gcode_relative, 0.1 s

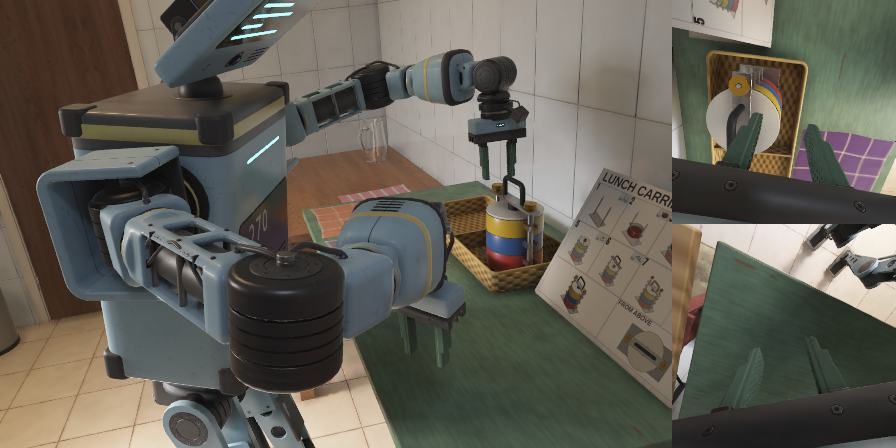R 356 -154 1005, 2 9 -100, -86 51 3, 45. L 503 344 1124, 3 -5 -100, -97 -26 -2, 45. Base. Camera 398 -837 1482, -21 91 -36, 98 18 -11

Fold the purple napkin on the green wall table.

T1 G91 G1 X9.2 Y10.9 Z-9.4 A0.9 B-0.6 C3.6 S44.8
T2 G91 G1 X-8.1 Y-15.8 Z-14.8 A-0.8 B-0.2 C-1.5 S44.8
